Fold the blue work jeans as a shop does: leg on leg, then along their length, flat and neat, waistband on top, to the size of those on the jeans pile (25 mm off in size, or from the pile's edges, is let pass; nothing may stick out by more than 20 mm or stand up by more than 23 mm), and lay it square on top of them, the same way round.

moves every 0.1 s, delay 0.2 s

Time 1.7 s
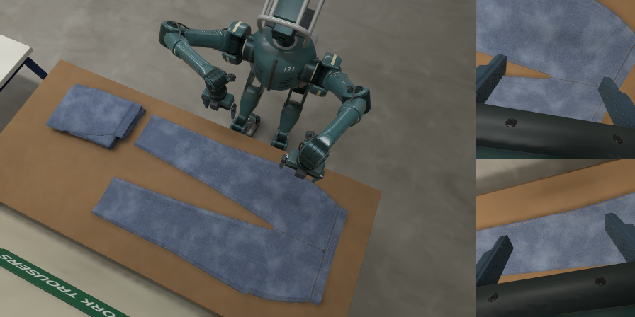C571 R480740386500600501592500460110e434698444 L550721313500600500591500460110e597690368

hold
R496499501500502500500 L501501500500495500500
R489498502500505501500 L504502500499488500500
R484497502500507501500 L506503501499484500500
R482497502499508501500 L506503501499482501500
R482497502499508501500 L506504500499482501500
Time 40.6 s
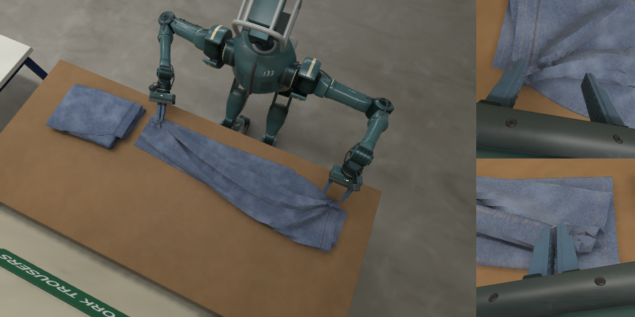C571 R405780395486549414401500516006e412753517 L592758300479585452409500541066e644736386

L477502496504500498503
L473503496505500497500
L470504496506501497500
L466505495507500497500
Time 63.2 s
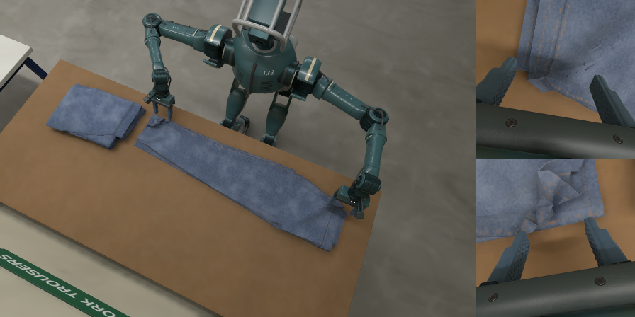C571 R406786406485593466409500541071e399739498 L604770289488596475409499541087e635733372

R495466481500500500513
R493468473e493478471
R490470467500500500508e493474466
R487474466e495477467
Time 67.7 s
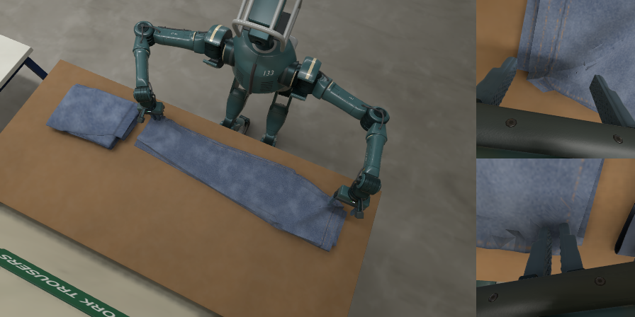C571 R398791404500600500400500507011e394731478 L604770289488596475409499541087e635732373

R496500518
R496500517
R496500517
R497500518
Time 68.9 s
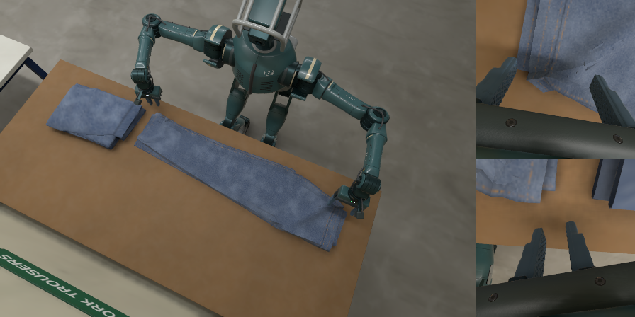C571 R395784420499600495401500512030e398739497 L604770289488596475409499541087e635732373

R504467460486512504540
R503470454486512504540
R500475450486512505540e493480474
R498481453487510505540
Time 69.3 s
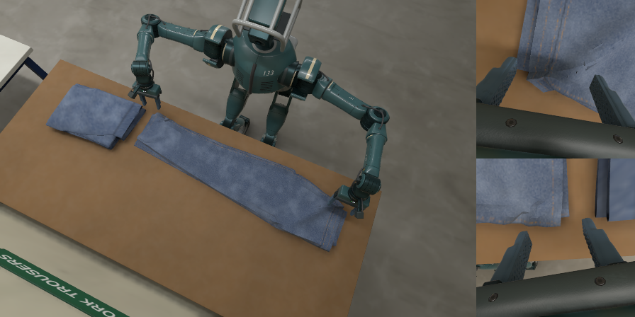C571 R397770407492597475404500529066e397736495 L604770289488596475409499541087e635732373

R498488470492506503500
R499497489497503501500
hold
hold
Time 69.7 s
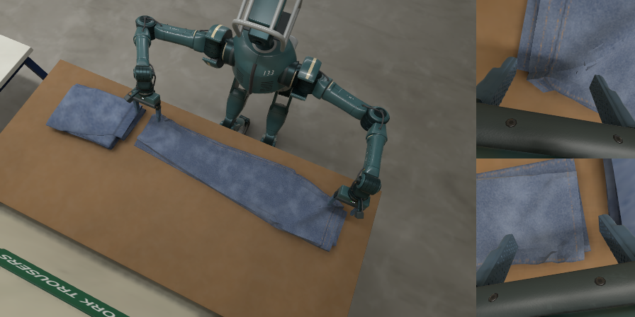C571 R397763391484592463409500541102e395729484 L604771289488596475409499541087e635732373

hold
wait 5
R501500500
R502500500 B501498500
R502500499 B501497500
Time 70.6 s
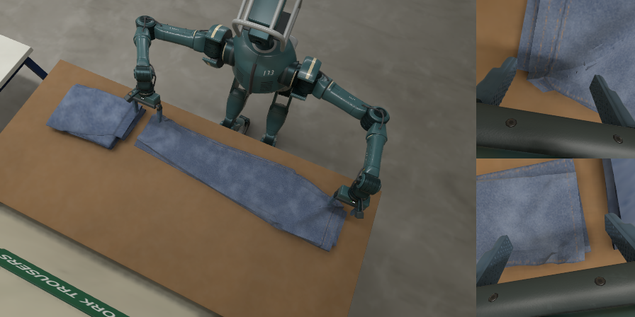C571 R397763391483591463409500541110e395729484 L604770289488596475409499541087e635732373

R503501498 B500496500
R504500498 B500496500
R505500498 B500495500
R505500498 B500495500
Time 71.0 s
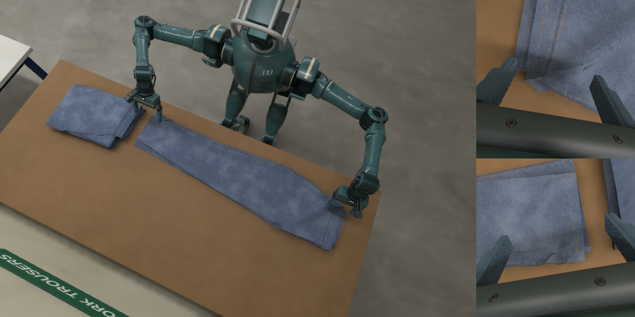C571 R397763391483591463409500541110e394729484 L602770290488596475409499541087e634732373

R506500497 B500494500
R507500497 B500493500
R507500496 B500492500
R507500496 B500491500
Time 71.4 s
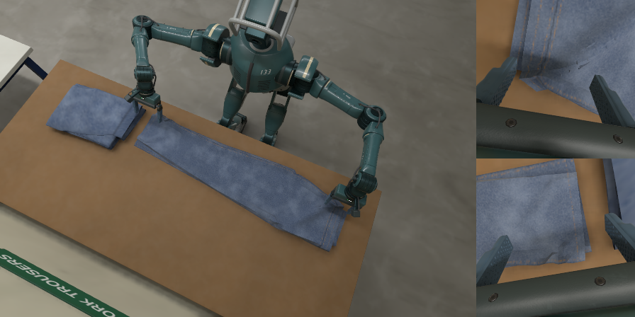C571 R397763391483591463409500541110e392728484 L600770290488596475409499541087e632732374

R509500496 B500490500
R510500496 B500489500
R510500495 B500489500
R510500495 B500489500
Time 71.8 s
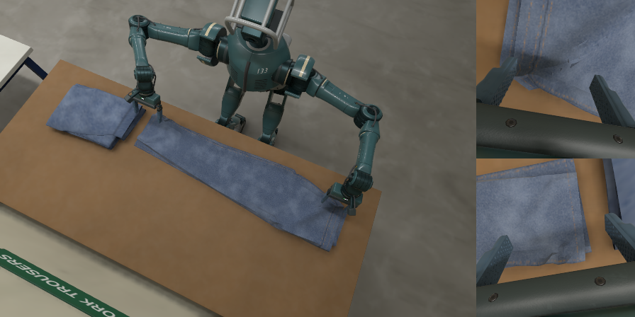C571 R397763391483591463409500541110e388727483 L597770292488596475409499541087e628732375

R511500495 B500488500
R512499495 B500487500
R512500494 B500486500
R513500494 B500486500
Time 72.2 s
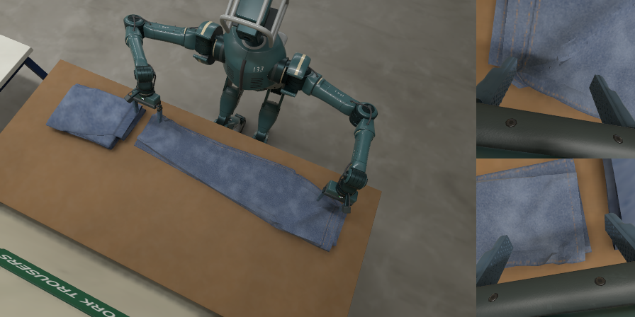C571 R397763391483591463409500541110e384726482 L592770294488596475409499541087e624732377

R513500494 B500486500
R514500493 B500485500
R514500493 B500484500
R514500493 B500484500
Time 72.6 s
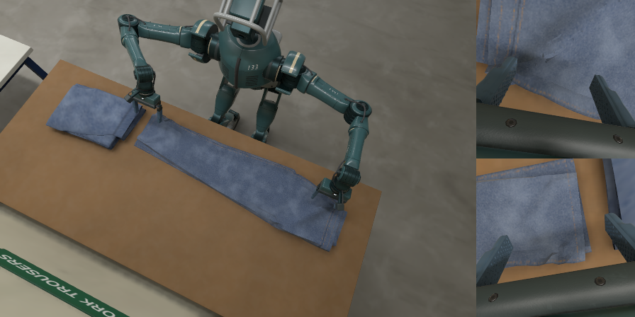C571 R397763391483591463409500542110e378724480 L587770296488596475409499541087e618732380

R515500493e501491490 B500484500
R516500493499499500500 B500484500
R515500493 B500483500
R515500493 B500483500
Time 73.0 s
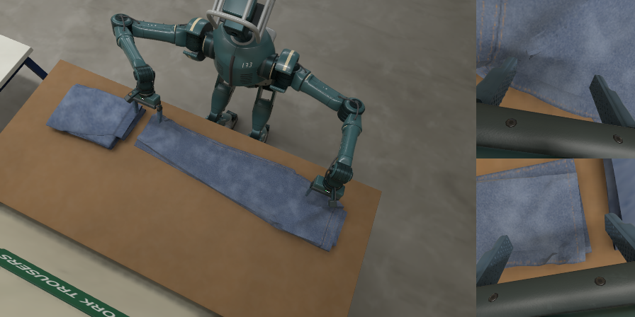C571 R397763391483591463409500541110e373721478 L580770299488596475409499541087e612732382

R516500493 B500483500
R516500493 B500482500
R516500492 B500482500
R516500492 B500482500
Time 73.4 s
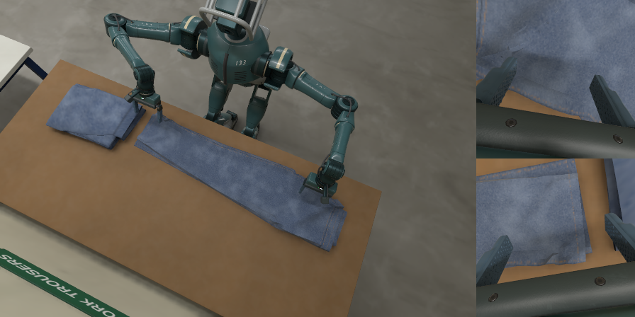C571 R397763391483591463409500541110e367719476 L574770302488596475409499541087e606732385

R517500492 B500482500
R517500493 B500482500
R516500493500500499500e505491487 B500482500
R516500492 B500482500
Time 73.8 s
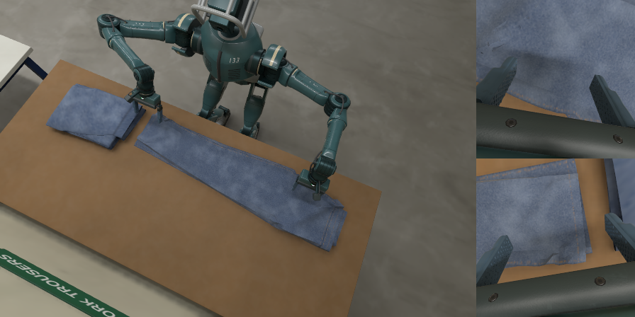C571 R397763391483591463409500541110e361716472 L567770305488596475409499541087e599732388

R516499492 B500482500
R516500492 B500482500
R516500492 B500482500
R516500493 B500483500
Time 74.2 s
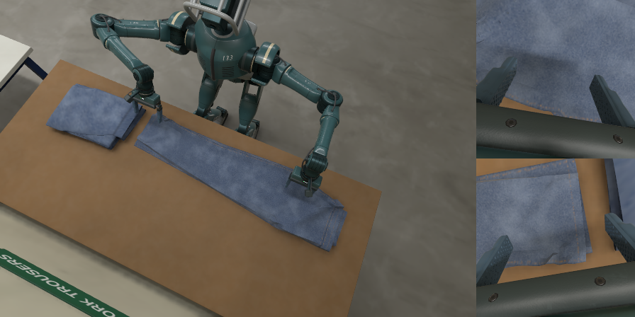C571 R397763391483591463409500541110e357713469 L560770308488596475409499541087e592732391

R516500493 B500483500
R516500493 B500483500
R515500493 B500483500
R515500493 B500484500
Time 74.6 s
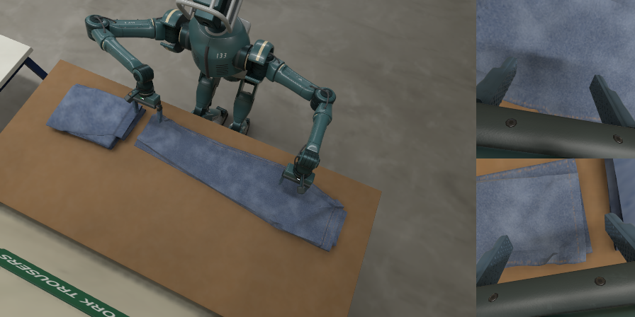C571 R397763391483591463409500541110e353711465 L553770311488596475409499541087e585732394

R515500493 B500484500
R514500494 B500484500
R513500494 B500485500
R513500494 B500485500
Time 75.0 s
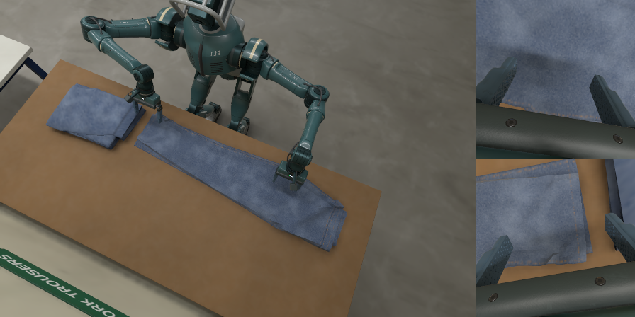C571 R397763391483591463409500541110e350709462 L547770314488596475409499541087e579732397

R513500494e509494489 B500486500
R512500494 B500486500
R512500494 B500487500
R512500495 B500488500
